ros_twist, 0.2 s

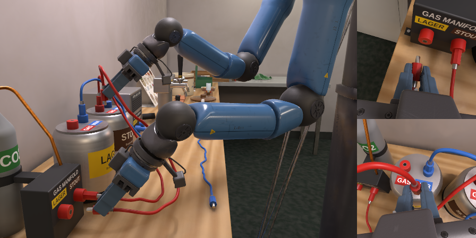R 606 181 282, 70 19 -69, 35 -93 10, 17. L 539 434 97, 64 7 -77, 11 -99 0, 17. Base. Camera 331 954 410, 11 -96 -25, -99 -11 0

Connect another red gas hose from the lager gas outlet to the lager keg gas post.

right_twist: {linear: {x: 0.158, y: 0.117, z: -0.034}, angular: {x: 0.28, y: 0.07, z: -0.01}}
right_gripper: {position: 0.000}
left_twist: {linear: {x: 0.058, y: 0.001, z: -0.038}, angular: {x: 0.00, y: 0.00, z: -0.26}}
left_gripper: {position: 0.000}
cmd_vel: {linear: {x: 0.000, y: 0.000}, angular: {z: 0.00}}
